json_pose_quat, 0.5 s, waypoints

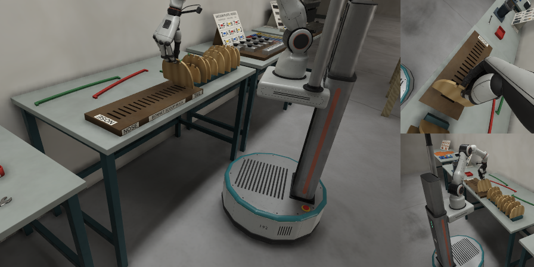R 602 228 1001, -2 -36 -93, 22 91 -36, 2, tips 22 55 177, 34 78 178, 8 78 178, -15 60 80, -31 60 72. Base. Camera 26 1444 1381, 28 -81 -51, -93 -36 6
{"arm": {"position": [0.602, 0.228, 1.001], "rotation": [0.013, 0.110, 0.976, -0.185], "gripper": 0.002, "thumb": [0.022, 0.055, 0.177], "index": [0.034, 0.078, 0.178], "middle": [0.008, 0.078, 0.178], "ring": [-0.015, 0.060, 0.080], "little": [-0.031, 0.060, 0.072]}, "base": [0.000, 0.000, 0.000]}

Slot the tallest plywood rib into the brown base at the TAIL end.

{"arm": {"position": [0.603, 0.224, 0.995], "rotation": [0.017, 0.108, 0.971, -0.214], "gripper": 0.000, "thumb": [0.023, 0.071, 0.172], "index": [0.032, 0.071, 0.175], "middle": [0.008, 0.069, 0.174], "little": [-0.030, 0.059, 0.073]}}
